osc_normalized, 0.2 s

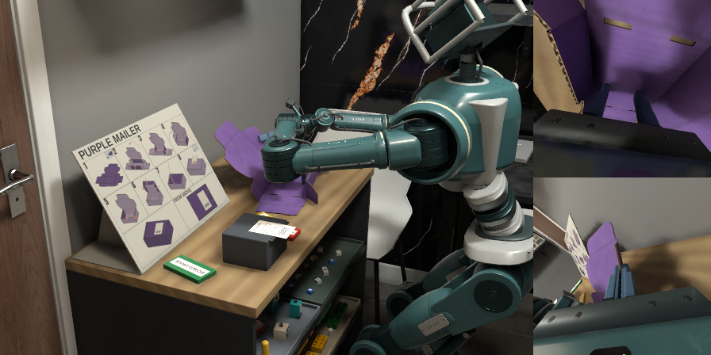R 624 -51 884, 58 80 -15, 67 -57 -48, 2. L 483 2 800, 11 -40 -91, 96 28 0, 43. Base. Camera -313 1514 1489, 47 -80 -37, -86 -51 -1

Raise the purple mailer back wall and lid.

[0.080, 0.015, -0.050, -0.040, 0.145, -0.002, 0.45, 0.000, 0.000, 0.000, 0.000, 0.000, 0.000, 0.21, 0.000, 0.000, 0.000]
